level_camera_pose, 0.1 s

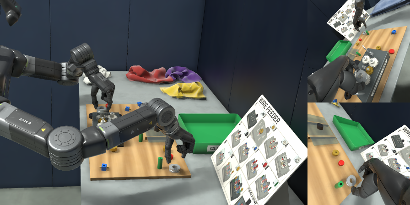R 131 696 1243, 0 100 0, 79 0 62, 32, tips 15 14 125, 15 79 126, 6 44 75, -10 40 66, -21 39 60. L -152 650 1511, 0 100 0, -92 0 38, 21, tips 15 -22 124, 16 -69 126, 7 -45 62, -10 -43 56, -22 -42 50. Base. Camera 762, 3 38 93, 100 -8 0
R533674561500600500579500562032t500500500i500500500m500500500r500500500l500500500 L462662628500600500408500538021t500500500i500500500m500500500r500500500l500500500 B500500500

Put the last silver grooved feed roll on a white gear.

R533677560500600500579500561032m500500499 L462663628500600500408500538005t501482496i502518495m500501501r500501500l501500500
